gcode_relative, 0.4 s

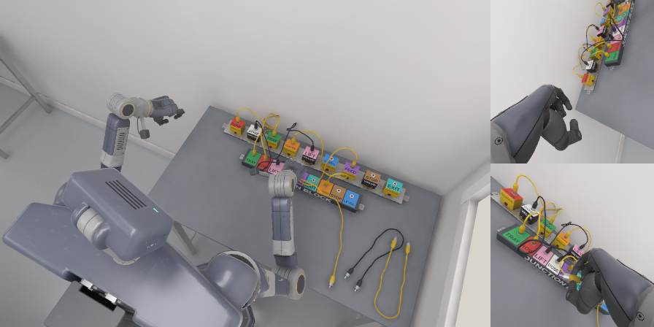R 529 -183 134, 7 -3 -100, 100 5 7, 1, tips 15 35 106, 19 57 108, 6 45 63, -10 43 56, -22 42 51. L 521 291 228, 23 14 -96, -77 64 -9, 10, tips 17 -29 106, 17 -65 108, 6 -43 74, -10 -40 66, -22 -39 60. Base. Camera -15 -319 1236, 42 24 -87, 45 -89 -3

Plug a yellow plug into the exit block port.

T1 G91 G1 X30.3 Y-29.3 Z11.8 A-16.3 B-2.8 C1.5 S0.0
T2 G91 G1 X0.0 Y-0.3 Z0.1 A0.0 B0.0 C0.0 S10.1
